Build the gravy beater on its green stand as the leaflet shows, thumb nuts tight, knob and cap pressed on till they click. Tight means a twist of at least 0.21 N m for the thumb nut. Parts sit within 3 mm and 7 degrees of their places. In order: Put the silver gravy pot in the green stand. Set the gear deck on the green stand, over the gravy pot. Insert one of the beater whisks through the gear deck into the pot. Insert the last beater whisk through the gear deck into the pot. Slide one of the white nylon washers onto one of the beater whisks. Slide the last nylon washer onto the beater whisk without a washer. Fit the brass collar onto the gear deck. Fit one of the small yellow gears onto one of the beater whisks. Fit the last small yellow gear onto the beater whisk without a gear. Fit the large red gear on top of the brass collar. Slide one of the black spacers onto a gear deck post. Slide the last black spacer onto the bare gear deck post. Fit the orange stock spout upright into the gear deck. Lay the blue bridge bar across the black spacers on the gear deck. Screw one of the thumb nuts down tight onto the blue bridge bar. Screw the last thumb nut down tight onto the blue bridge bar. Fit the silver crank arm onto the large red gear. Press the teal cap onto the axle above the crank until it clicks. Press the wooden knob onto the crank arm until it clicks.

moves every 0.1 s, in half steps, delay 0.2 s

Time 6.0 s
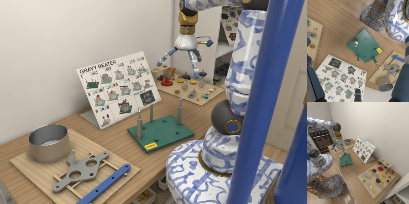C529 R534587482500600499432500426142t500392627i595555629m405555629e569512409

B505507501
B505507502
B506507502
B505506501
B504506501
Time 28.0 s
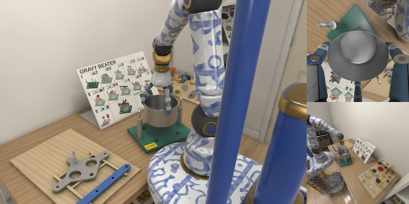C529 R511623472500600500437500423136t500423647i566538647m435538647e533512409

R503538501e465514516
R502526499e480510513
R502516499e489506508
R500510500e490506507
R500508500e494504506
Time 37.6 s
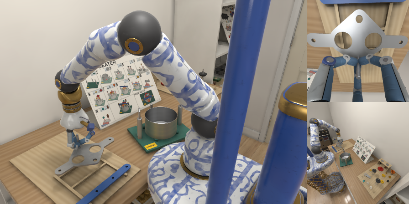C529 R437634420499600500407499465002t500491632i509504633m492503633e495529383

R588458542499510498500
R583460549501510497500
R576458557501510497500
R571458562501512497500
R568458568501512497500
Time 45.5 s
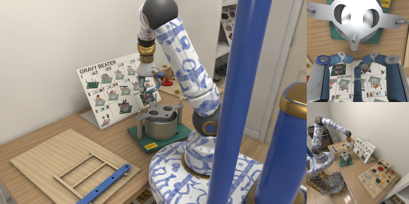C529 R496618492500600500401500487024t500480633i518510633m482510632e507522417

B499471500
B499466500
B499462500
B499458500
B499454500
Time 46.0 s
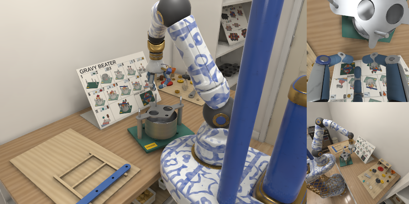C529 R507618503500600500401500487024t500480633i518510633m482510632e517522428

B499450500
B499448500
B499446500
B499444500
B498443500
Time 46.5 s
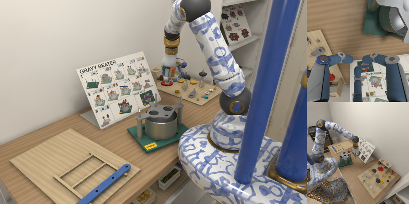C529 R525618523500600500401500487024t500480633i518510633m482510632e535522447

B498442500
B499441500
B499443499
B498444499
B498445500
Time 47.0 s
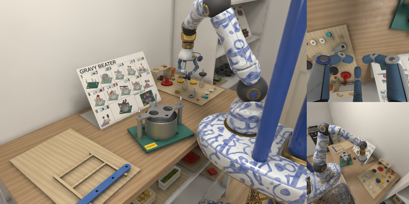C529 R547618547500600500401500487024t500480633i518510633m482510632e556522471

B499446500
B499449500
B499452500
B499456500
B499459500
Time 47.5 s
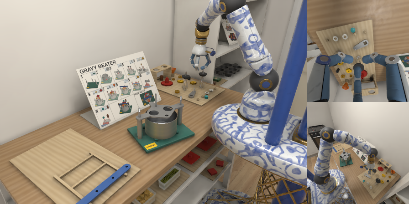C529 R568619569500600500401500487024t500480633i518510633m482510632e577522493

B499464500
B499467500
B499473500
B500478500
B500483500
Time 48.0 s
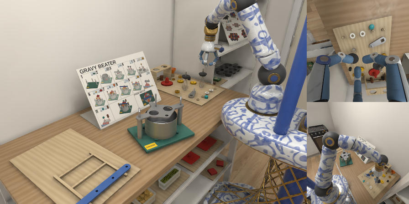C529 R582618584500600500401500487024t500480633i518510633m482510632e592522509

B500489500
hold
hold
hold
hold
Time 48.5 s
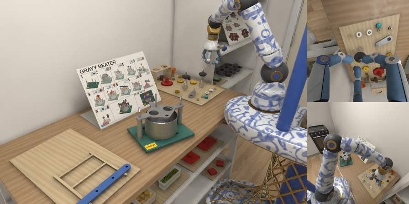C529 R586618589500600500401500487024t500480633i518510633m482510632e597522515

hold
hold
R490494507
R482492517
R471506527
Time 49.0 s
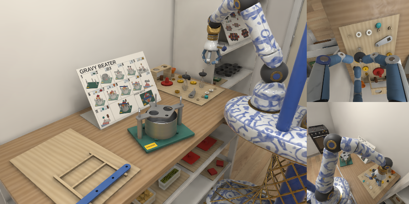C529 R586618589500600500401500487024t500480633i518510633m482510632e597522515

R465522532
R475526525
R488522511
R496514502
hold
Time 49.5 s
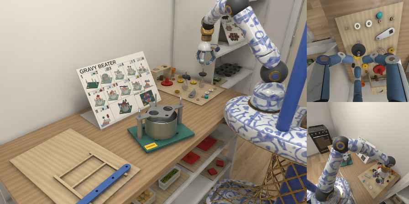C529 R579622595500600500401500487024t500480633i518510633m482510632e591528520

hold
R500500500
hold
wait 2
R503516496
R505534493
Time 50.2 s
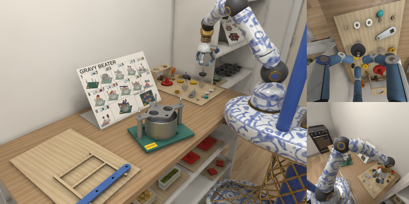C529 R578623595500600500401500487024t500480633i518510633m482510632e590528521

R504538495
R501532497e485512506
R500518500
hold
hold
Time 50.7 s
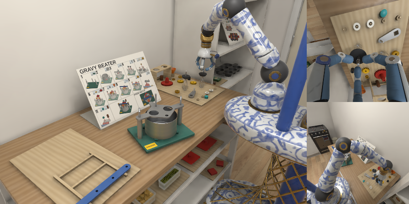C529 R579632594500600500401500487024t500480633i518510633m482510632e588530522

hold
Rt500503500i497499500m502499500
Rt500506500i496497500m504498500
Ri496497500m504498500
Rt500505500i496497500m504498500
Rt500504500i495498500m504498500
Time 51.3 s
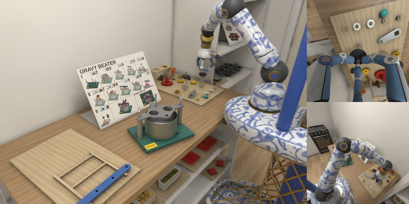C529 R579632594500600500401500487018t500484633i515508633m485508632e588531522

Rt500504500i495498500m504498500
Rt500505500i495498500m504498500
Rt500505500i495497500m504498500
Rt500503500i498498500m504498500
Rt500502497i496497496m504498497
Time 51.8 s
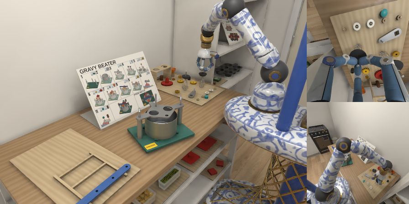C529 R579632594500600500401500487005t500491633i509505633m490506633e588531522

Rt500505495i492495493m507496494
Rt500508493i489494490m510494490
Rm510494492
Rt500507495i490495492m509495493
hold
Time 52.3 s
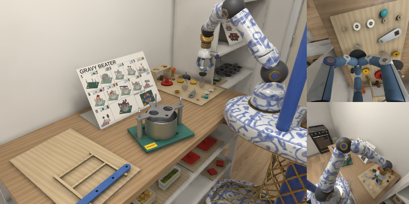C529 R579632594500600500401500487002t500492632i507504632m492505632e588531522

hold
R498480496500498500500
R494460489500494500500
R485458458500484500500
R471462429500472500500
R466464414500466500500
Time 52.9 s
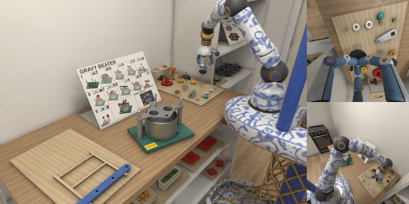C529 R578626592500600500401500484002t500492632i507504632m492505632e589529520

R465466408499462498500e545466440
R464468406499462498500e548470445
R464468406497462499500e556472456
R464468406497462499500
R464468406497462499500
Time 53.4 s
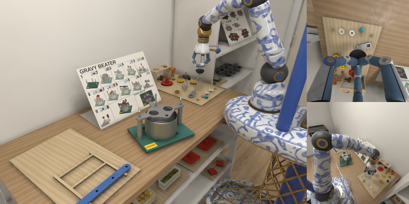C529 R568617568500600501412500452002t500492632i507504632m492505632e602518504

R463468404497462499500
R463468404500462500500
R462468407500462500500
R461468410497462499500
R458470409497462499500
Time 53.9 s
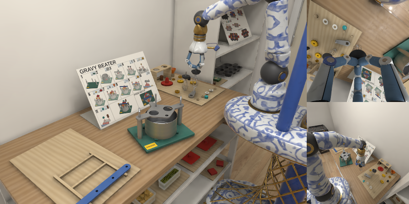C529 R558608542500600501436501423002t500492632i507504632m492505632e619513499

R456468408497460499500
R454468409498460501500
R453470412498462501500
R451468413498462501500
R448468415498462501500e469508467
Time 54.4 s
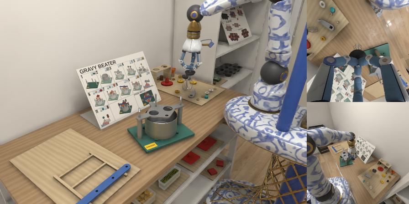C529 R545599517500600501469501405002t500492632i507504632m492505632e621512497

R446468416499460498500
R442468417500460500500
R436470423498462501500
R433470425498462501500
R430474428498462501500
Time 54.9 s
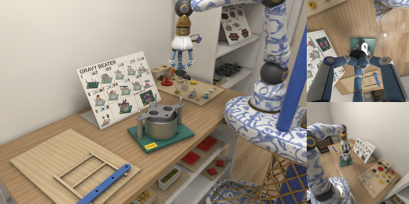C529 R530590493500600501506501400002t500492632i507504632m492505632e612515488

R428478429498462501500
R427492430498462501500e427548464
R428510434499464503500
R443540449499472503500
R462562468498480501500
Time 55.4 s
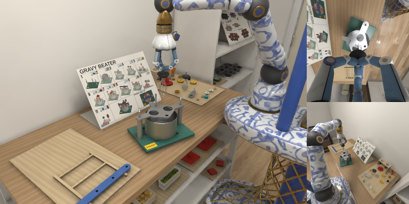C529 R510585473501600500542500409002t500492632i507504632m492505632e593525478

R482556487
R495540498499498503500
R501522502
R501510502
hold
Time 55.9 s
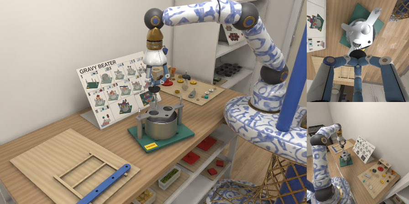C529 R503598467500600500553500415002t500492632i507504632m492505632e584533474

Rt500506496m509494493
hold
hold
hold
R500518504500508500500
R500540509500514500500
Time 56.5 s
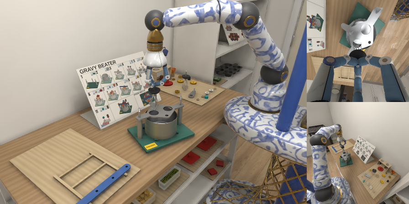C529 R503599467500600500553500415002t500492632i507504632m492505632e584533474

R499556507
R499566503e491512487
R498574501
R498574501
R499560503500502500500
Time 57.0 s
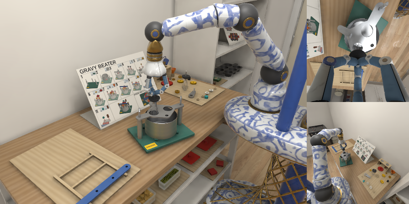C529 R503611468500600500547500412002t500492632i507504632m491505632e583534473

R501538502
R502526499
R500518500
R500508500
hold
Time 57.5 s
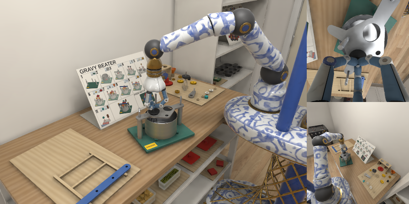C529 R503626468500600500547500412002t500492632i507504632m491505632e580538471

R500500500
hold
Rt500505497i492496495m507495495
Rt500502499i497499498m503498498
R500502500t500499500i501500500m499500500
Rt500499500i501501500m499501500
R500496500t500498500i501501500m498501500
R500480500t500497500i502501500m498501500
R500460500t500494500i505503500m495503500
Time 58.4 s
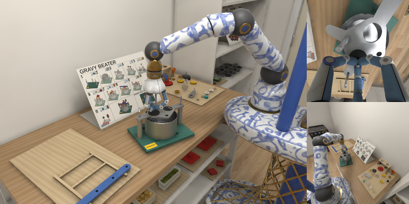C529 R503627468500600500547500412004t500490632i509505632m490505632e580538471

R501444502t500491500i508504500m494504500
R501438506e514486504
R502442538500510500500e513484511
R505456572500520500500
R506476596500524500500
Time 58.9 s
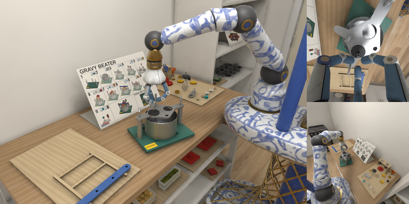C529 R503615469500600500547500412021t500481632i516509632m484509632e582535473

R507494603499526498500
R511502605500528500500
R515506605502528499500
R522506606502528499500e501494527
R528508603500528500500e504492525
